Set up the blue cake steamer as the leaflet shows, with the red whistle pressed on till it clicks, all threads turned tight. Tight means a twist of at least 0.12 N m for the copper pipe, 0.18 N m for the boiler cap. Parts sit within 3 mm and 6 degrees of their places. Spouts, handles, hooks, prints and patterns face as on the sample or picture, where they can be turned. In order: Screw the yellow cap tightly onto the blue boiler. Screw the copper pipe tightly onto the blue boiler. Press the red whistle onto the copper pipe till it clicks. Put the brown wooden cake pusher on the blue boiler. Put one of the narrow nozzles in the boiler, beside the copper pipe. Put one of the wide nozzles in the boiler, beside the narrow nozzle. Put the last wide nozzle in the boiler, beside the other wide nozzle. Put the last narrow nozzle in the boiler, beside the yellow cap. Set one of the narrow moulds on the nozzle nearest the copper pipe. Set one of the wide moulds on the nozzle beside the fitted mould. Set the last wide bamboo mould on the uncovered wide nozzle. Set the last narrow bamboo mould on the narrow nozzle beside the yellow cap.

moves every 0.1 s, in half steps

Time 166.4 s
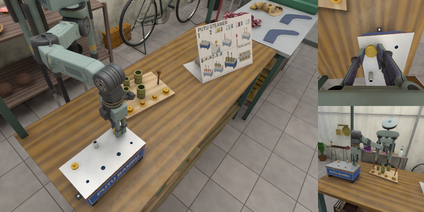C548 R472658360500600501563501422032e403614416

R500500500499606501500
R500500500500608500500
R500500500500608500500
R500500500499606501500
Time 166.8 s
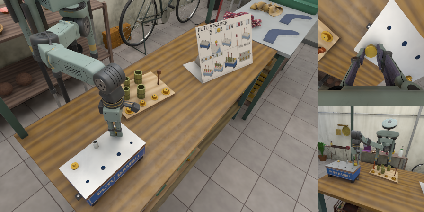C548 R472659360500600501487501401032e403613416

R500500500499606501500
R500500500499608501500
R500500500499608501500
R500500500500608503500
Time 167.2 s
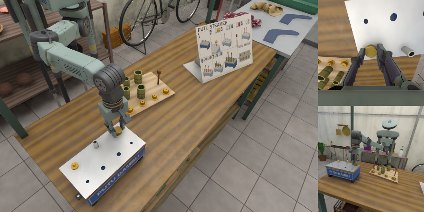C548 R472659360500600500419501441032e403611417

R500500500500606503500
R499500501500606503500
R499500501500608503500e501498501
R499500501500610503500
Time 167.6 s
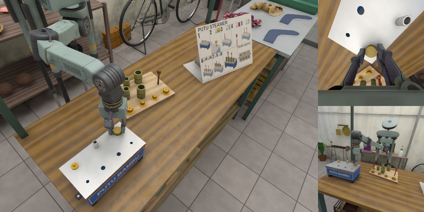C548 R472659360501600500401500517032e403610417

R500500500500602503500
R500500500501566501500
R500500500500530500500
hold
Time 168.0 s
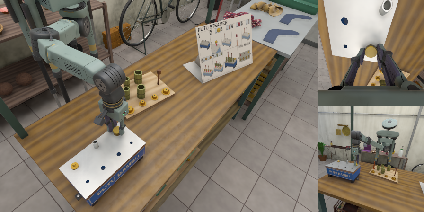C548 R472659360500600500413499550032e404609417

hold
R500500500500508500516
hold
hold
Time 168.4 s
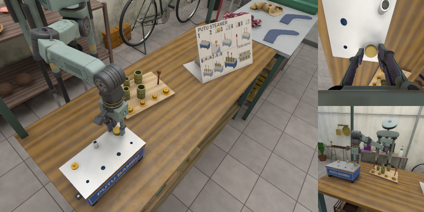C548 R472659360500600501415499553042e404609417

hold
R500500500500500500500
hold
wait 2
R500484506500498500497
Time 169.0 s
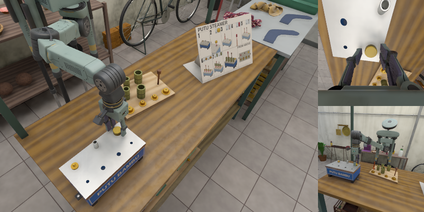C548 R472658360500600501415499553048e404609417

R499470510500496500500
R495468523500484500500
R495476533500472500500
R496484534500466500500
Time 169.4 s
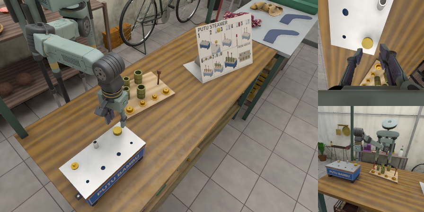C548 R471652366500600500408500539045e401605419

R497490530500464500500
R494494527500462500500
R494494527503462500500
R496494529503464500500
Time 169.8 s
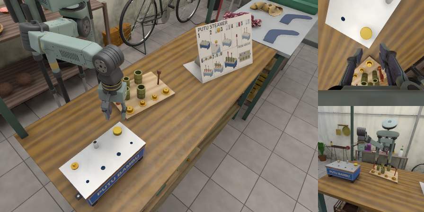C548 R470651371500600500401500515045e396604419

R497496527500464500500
R496498529500462500500
R496498529500464500500
R496498529500462500500
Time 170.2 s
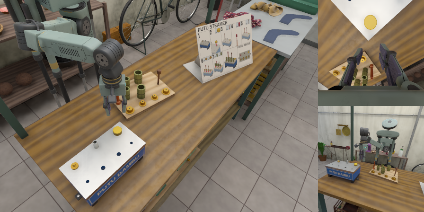C548 R470650378500600500401500484045e391604420

R496498529501462499500
R496498529503464500500
R496500529501464501500
R496500529500464500500
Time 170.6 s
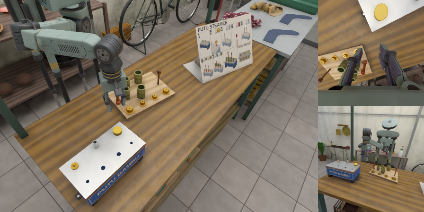C548 R469650384500600500410500457045e388604420

R496498529500462500500
R496498529501462501500
R496500529501464501500
R496500529500464500500
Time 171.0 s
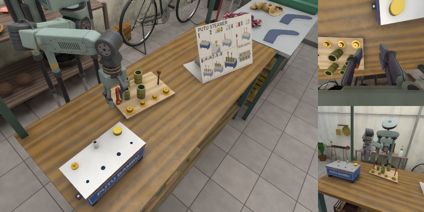C548 R468650391499600500425500434045e385605421

R497498527501464499500
R496498526501464499500
R496500529500464500500
R496498529500462500500
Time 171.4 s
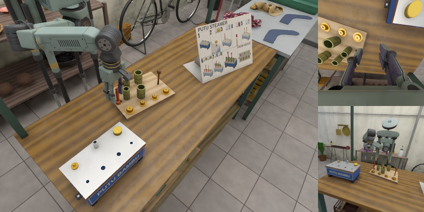C548 R467649397500600500447500415045e382606421

R496498529501462501500
R496500529501464501500
R496500529500464500500
R496500529500462500500
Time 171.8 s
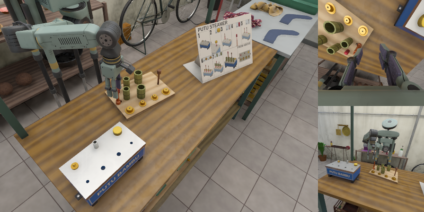C548 R466649403500600500472500404045e380608421

R496500529500462500500
R496502529501464501500
R496502529501464501500
R496502529501464499500e489492506
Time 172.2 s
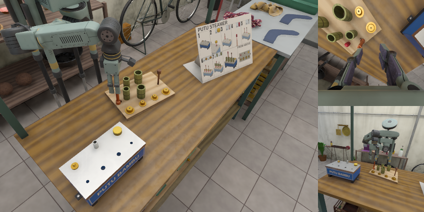C548 R465650409500600500501500400045e378610421

R496504529501464499500e488482511
R495508536500466500500
R494514543500470500500
R495520536500482500500
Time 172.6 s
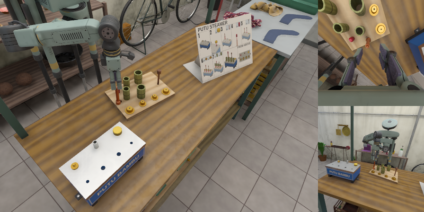C548 R464652417500600499524499403045e375608422

R497524521
R499518510
R500506503501500501500
hold
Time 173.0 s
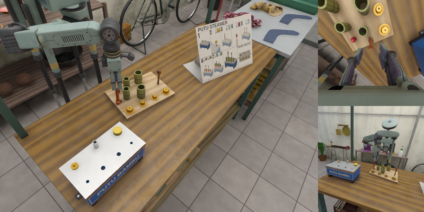C548 R464655419500600500525500403045e375610422

hold
hold
R497516500
R497536500
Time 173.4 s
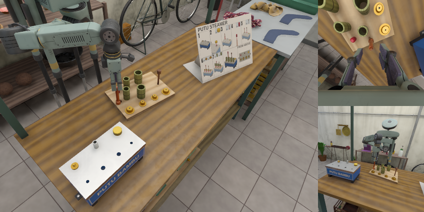C548 R463656419500600500525500403045e375610422

R499554499
R500564500
R500568500
R500568500
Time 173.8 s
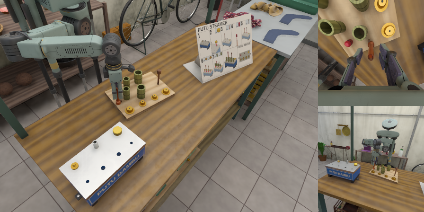C548 R463669419499600500525500403045e374617420

R500562500
R500552500500500500471
R501536501
R500524500
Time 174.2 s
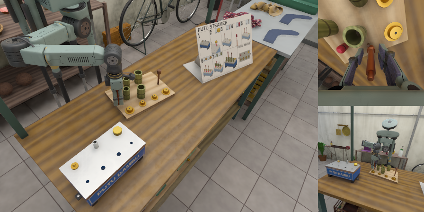C548 R463681419499600500525500403037e373622419

R500512500
hold
hold
R500500500
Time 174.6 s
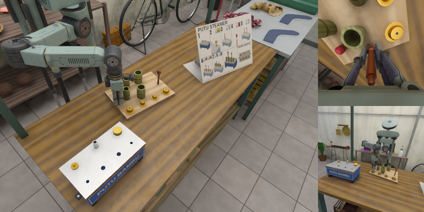C548 R463682419499600500525500403022e373623419

hold
R500500500500500500492
R500498500
R500488500
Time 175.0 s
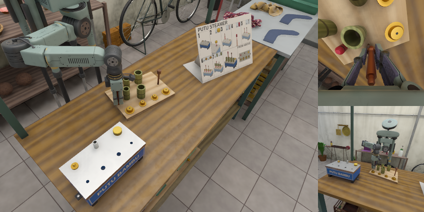C548 R463682419499600500525500403021e373623419

R500476497
R495464485500494500504
R492456474500488500500
R488458462500478500500
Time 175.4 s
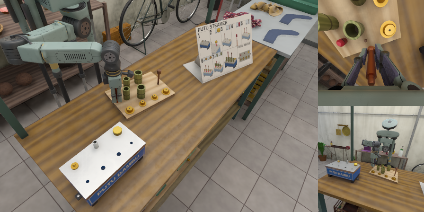C548 R462674415500600500531500405021e372620420

R485466454500468500500
R485474454500462500500
R486478453500460500500
R488482454500462500500
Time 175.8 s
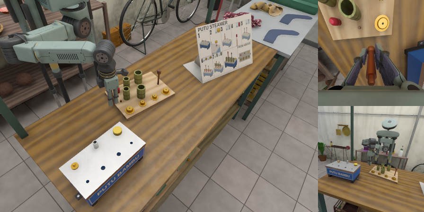C548 R459669406500600500554500416021e371619421

R486482453500462500500
R485482454499462499500
R486484453499462499500e500486503
R486484453499462501500e500472506
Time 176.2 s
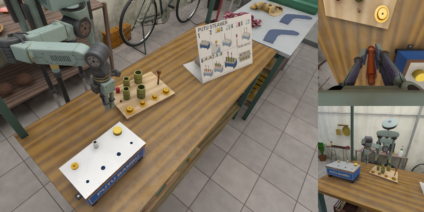C548 R456665396501600500575500434021e370619421

R486482453499462501500e503480503
R486482453500462500500
R485484454500462500500
R485484454499460501500
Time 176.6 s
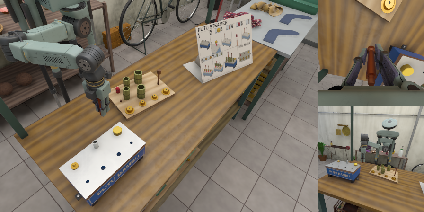C548 R453661384500600501593500462021e372617421

R486484455497462500500
R486484453499462499500e509478502
R485484451500462500500e510472504
R486482453500462500500e513484501
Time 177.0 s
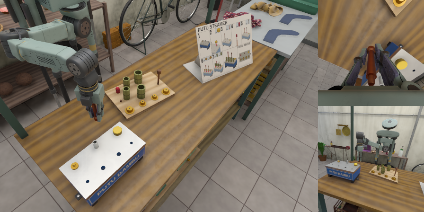C548 R450658375500600501599500487021e374614421

R486482453499462499500
R485484454499462501500
R485484454499462501500
R488484454499462501500
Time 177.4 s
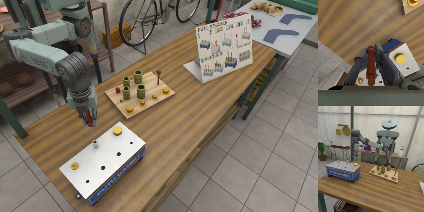C548 R446654363500600501598500519021e378613420

R485482451500462500500
R483480447499466499500
R481480440499472499500
R486484450499484501500
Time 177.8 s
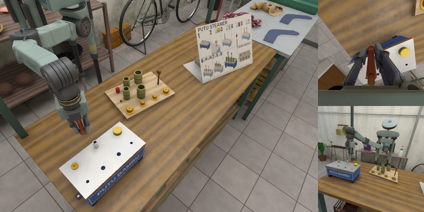C548 R443649351501600501591499541021e385612418

R490488464
R493492481
hold
hold
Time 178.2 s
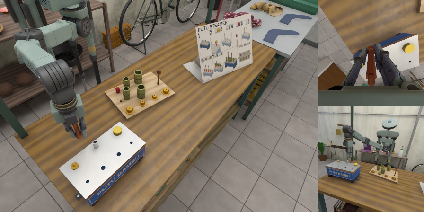C548 R442648348500600500591500542021e390611418

hold
B502497500
B508490500
B516481501
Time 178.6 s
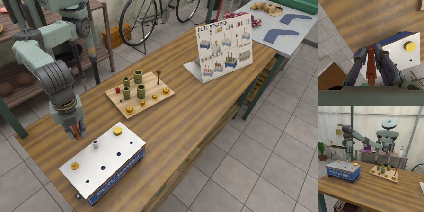C548 R442648345500600500591500542021e389611416

B523473501
B526469501
B525470500
B520476500
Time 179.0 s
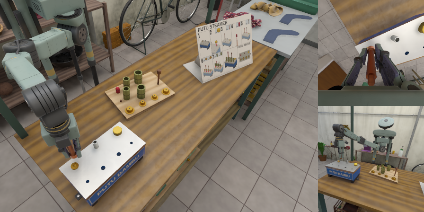C548 R442649329500600500591500542021e390611399

B513485501
hold
hold
hold
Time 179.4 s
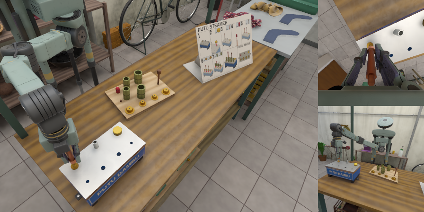C548 R442648325500600500590500543021e390611394

hold
R500502497
hold
hold
hold
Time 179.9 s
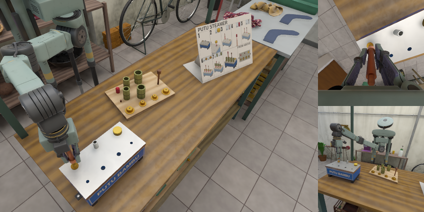C548 R442648325500600500591500542021e390611394

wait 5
R500500500
R499506499
R496514496
R496516496499500499500
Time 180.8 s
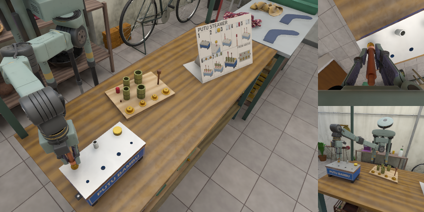C548 R442650324500600500590500543021e390612394

R497516497
R497514500
R500514500
R500512500
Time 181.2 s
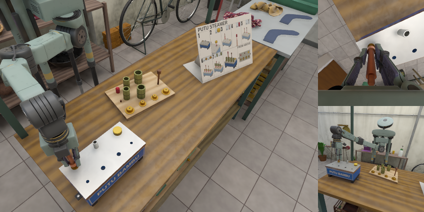C548 R441653324500600500591500542021e388614394

R500512500
R500514500
R500512500
R500508500
hold
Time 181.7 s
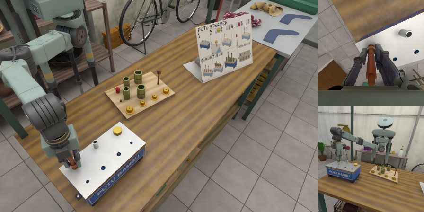C548 R441655324500600499591500542021e387615394

hold
R500506500500546500500
R500506500500592500500
R500506500500610500500
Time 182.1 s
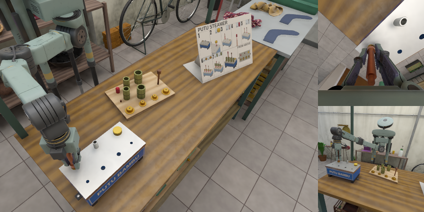C548 R441655324500600499600500501021e387614394

R500506500501610499500
R500506497501612499500
R501506499500612500500
R501506499499610499500
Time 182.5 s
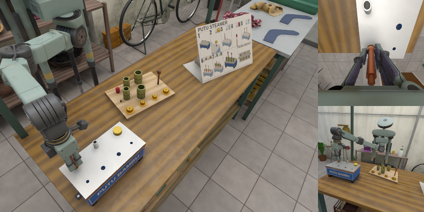C548 R441655324500600500569500427021e387613394

R500506497499610499500
R500506497500612500500
R500504497499612499500
R500504497499612499500
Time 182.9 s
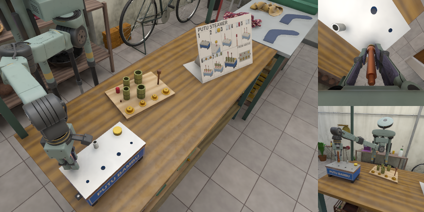C548 R441655324500600500493500400021e387612395

R500504497499612499500
R499504499499610499500
R499504499500612500500
R499504499500610500500
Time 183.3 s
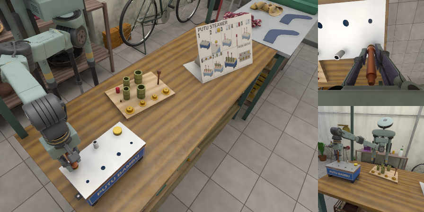C548 R442655324500600500423500437021e387611395

R499504499500612500500
R499504499500612500500
R499502499500610500500
R499502499500610500500
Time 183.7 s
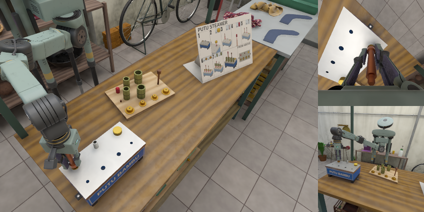C548 R442655324500600499401500515021e387609396

R499502499500612500500
R499502499500608500500
R499502499500608500500
R499502499500610500500
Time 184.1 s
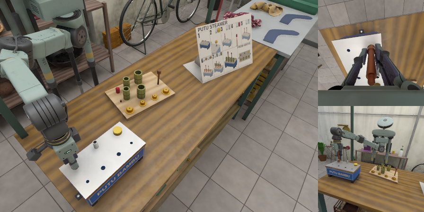C548 R442656324500600500444500583021e388607396

R499502499499612499500
R497502500499608499500
R499500499500608500500
R500500500500610500500
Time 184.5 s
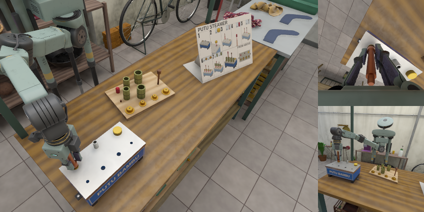C548 R442656324500600500522500597021e388604397

R500500500500604500500
R500500500500562500500
R500500500500522500500
hold
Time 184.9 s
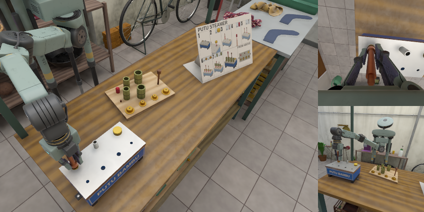C548 R441656324500600500557500582021e389603397

hold
R500500500500496500510
R500500500500486500507
R500500500500450500500
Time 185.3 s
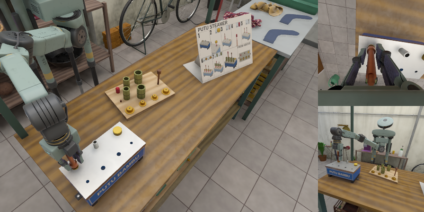C548 R441656324500600500549500587029e389603397

R500500500500414500500
R500500500500398500500
R500500500500394500500
R500500500500394500500
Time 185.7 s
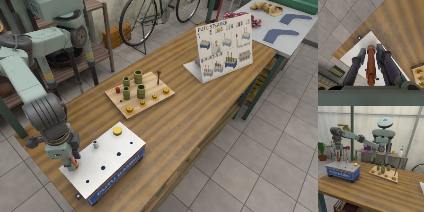C548 R441656324500600500475501597029e388605397

R500500500500394500500
R500500500500392500500
R500502500500392500500
R500502500499392501500
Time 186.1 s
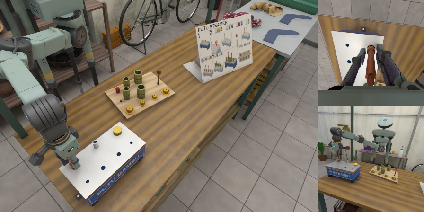C548 R441656324500600500413501549029e387607396

R500500500499392501500
R500498500500392500500
R500500500500392500500
R500502500500392500500
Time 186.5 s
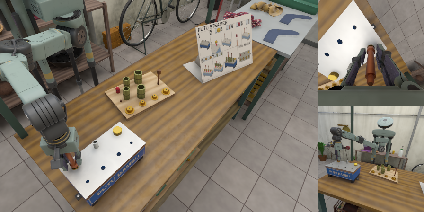C548 R441656324500600499405500470029e387609395

R500500500499390501500
R500500500499394501500
R500500500501394501500
R500500500501390501500
